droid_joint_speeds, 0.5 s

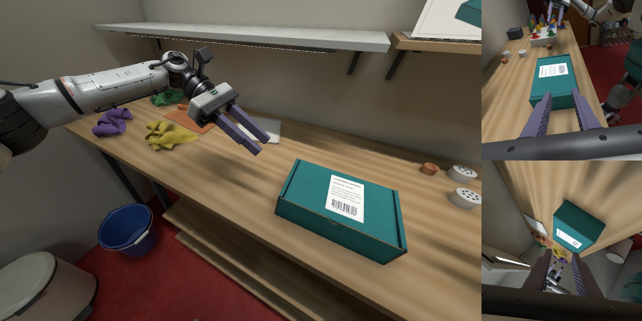R joints 148 124 -108 114 -54 92 -75, 327 -390 993, 52 72 -46, -83 31 -46, 40. L joints 96 34 -92 74 -28 75 -77, 477 12 976, -31 -81 -50, -93 36 0, 40. Torso joints 234. Base. Head 8 42. Camera 153 12 1210, 74 10 -67, 14 -99 0

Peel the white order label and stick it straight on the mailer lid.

done
